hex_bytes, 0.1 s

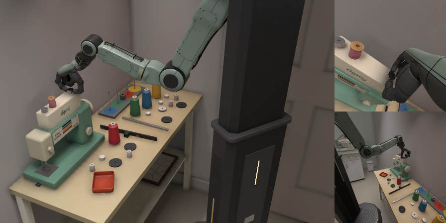R -406 811 1431, 0 100 0, -91 0 43, 17, tips 22 31 129, 23 82 130, 8 52 90, -13 48 80. Base. Camera 1102, 0 54 84, 100 0 0

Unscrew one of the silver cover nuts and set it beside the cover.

8017FE7F6800800800E168028298087FB7D77F9800800800800800800800800800
